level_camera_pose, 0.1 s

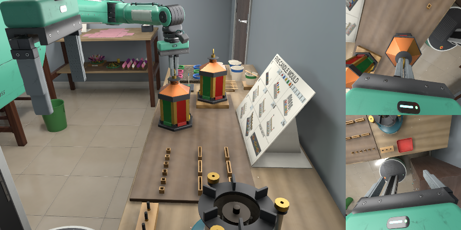R -164 141 376, 0 100 0, -7 0 -100, 110. L -7 340 1033, 1 100 -1, -96 1 -27, 4. Base. Camera 575, -2 45 89, 100 3 0
R459535344500600500493500400110 L498585508501600499404501473004 B500500500

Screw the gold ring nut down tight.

L498586508501600500402501480000
